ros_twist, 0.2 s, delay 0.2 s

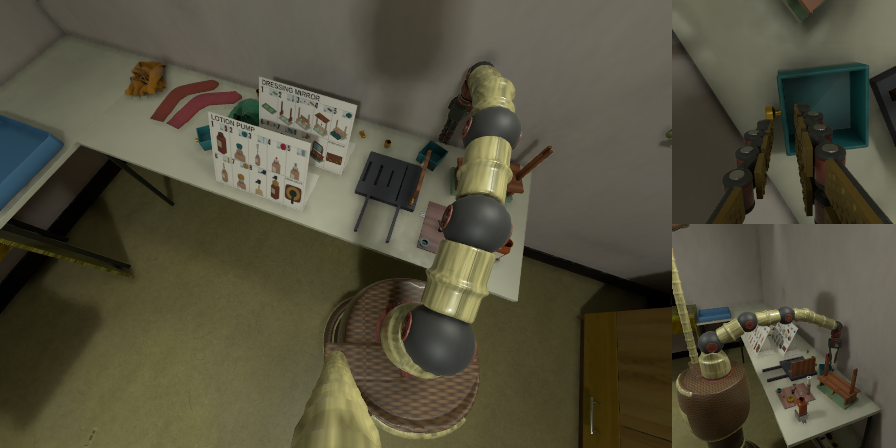R 818 -255 120, -1 0 -100, -71 71 1, 18. Base. Head 2 67. Camera 41 190 986, 39 1 -92, 3 -100 0

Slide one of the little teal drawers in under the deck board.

twist: {linear: {x: 0.002, y: 0.002, z: -0.008}, angular: {x: 0.00, y: 0.01, z: 0.02}}
gripper: {position: 0.018}
cmd_vel: {linear: {x: 0.000, y: 0.000}, angular: {z: 0.00}}
head: {pan: 0.00, tilt: 0.00}
